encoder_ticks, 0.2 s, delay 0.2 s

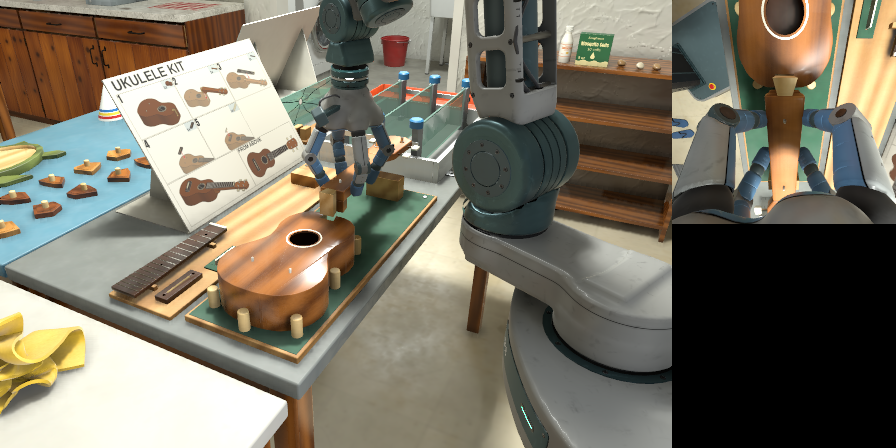R joints 49 -1 4 120 -1 56 22, 377 -356 107, 0 0 -100, 34 -94 0, 57, tips 0 -38 157, 40 0 157, 0 38 157, -37 0 157. Torso joints 536. Base. Camera 349 515 495, 5 -88 -48, -100 -5 -1
2607,2038,2091,3416,2041,2684,2301,57,0,-38,157,40,0,157,0,38,157,-37,0,157,536,0,0,2048

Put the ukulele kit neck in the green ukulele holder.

2604,2037,2087,3432,2044,2665,2302,42,0,-15,148,3,-1,140,3,3,140,-4,-1,141,536,0,0,2048
